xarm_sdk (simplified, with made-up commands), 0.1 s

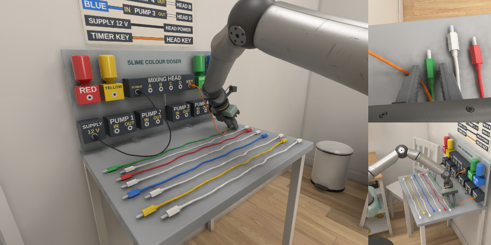R 658 -252 19, 0 -59 -81, -100 0 0, 26. Camera 127 422 287, 77 -58 -28, -61 -79 -4
arm.set_servo_cartesian([658.2, -252.1, 18.5, -179.8, -36.2, -90.3])
arm.set_gripper_position(201)

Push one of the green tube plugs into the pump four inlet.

arm.set_servo_cartesian([656.9, -251.6, 15.7, -180.1, -36.0, -90.1])
arm.set_gripper_position(200)
